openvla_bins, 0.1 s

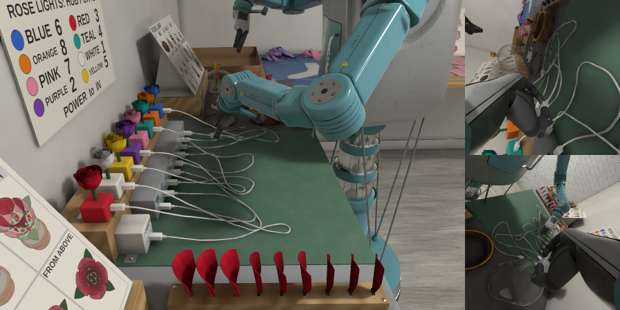R 18 -365 1204, -22 86 47, -2 48 -88, 8, tips 18 31 107, 18 63 108, 6 43 74. L -51 -55 1003, -44 79 43, -5 46 -89, 1, tips 18 -34 107, 19 -57 109, 6 -44 65. Base. Camera 512, -3 -88 -48

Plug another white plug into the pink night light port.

128 128 128 128 128 128 21 128 128 128 128 128 128 128 128 128 111 129 115 126 127 128 0 128 128 128 128 128 128 128 128 128 128 128 128
